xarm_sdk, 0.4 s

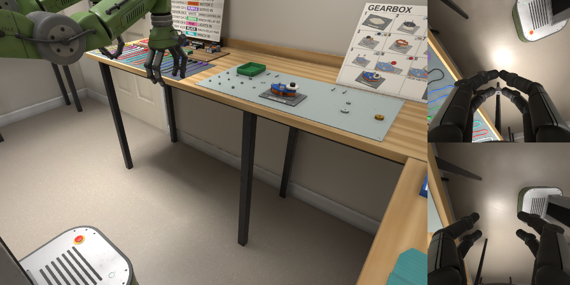R 493 -189 956, 0 0 -100, -100 0 0, 66, tips 18 -41 147, 18 41 147, -18 41 147, -18 -41 147. L 515 153 964, 0 0 -100, -91 41 0, 0, tips 18 7 145, 18 -7 144, -18 -13 146, -18 13 146. Base. Camera -33 -822 1246, 63 54 -55, 64 -77 -2
right.set_servo_cartesian([493.2, -188.5, 956.3, -179.9, 0.3, -89.9])
right.set_gripper_position(447)
right.move_thumb(18.4, -41.4, 146.7)
right.move_index(18.4, 40.8, 146.6)
right.move_middle(-18.4, 40.8, 146.6)
right.move_ring(-18.4, -40.8, 146.6)
left.set_servo_cartesian([515.1, 153.1, 963.8, 180.0, 0.0, -114.2])
left.set_gripper_position(0)
left.move_thumb(18.1, 7.1, 144.7)
left.move_index(18.4, -7.3, 144.5)
left.move_middle(-18.4, -13.4, 146.1)
left.move_ring(-18.4, 13.0, 146.3)
base.move(0.0, 0.0, 0.0)

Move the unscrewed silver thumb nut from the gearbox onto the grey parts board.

right.set_servo_cartesian([491.8, -186.9, 957.8, -179.8, 0.1, -89.9])
right.set_gripper_position(450)
right.move_thumb(18.4, -41.5, 146.7)
right.move_index(18.4, 41.5, 146.8)
right.move_middle(-18.4, 41.5, 146.8)
right.move_ring(-18.4, -41.5, 146.8)
left.set_servo_cartesian([513.6, 154.8, 964.6, 180.1, 0.0, -114.2])
left.move_thumb(18.1, 6.3, 144.4)
left.move_index(18.4, -6.2, 144.1)
left.move_middle(-18.4, -6.2, 143.7)
left.move_ring(-18.4, 5.8, 143.8)
base.move(24.2, -18.4, 0.0)
